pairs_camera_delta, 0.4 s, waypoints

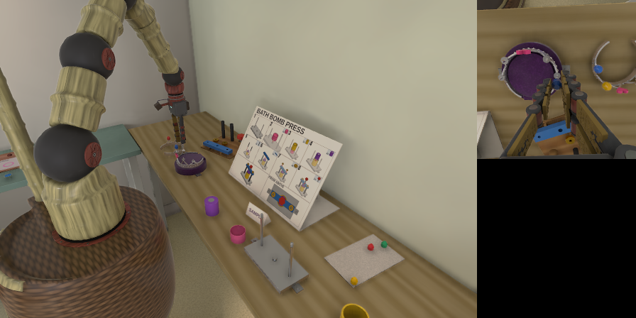R -251 -91 1304, 2 86 51, -51 -42 75, 16. Base. Camera 687, -3 -87 -50

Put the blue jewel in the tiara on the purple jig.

position x=+0 y=+12 z=+8 rotation rx=-0.1 ry=+0.0 rz=+0.2 grip=-15 | base forward=+0 left=+0 turn_left=+0.0
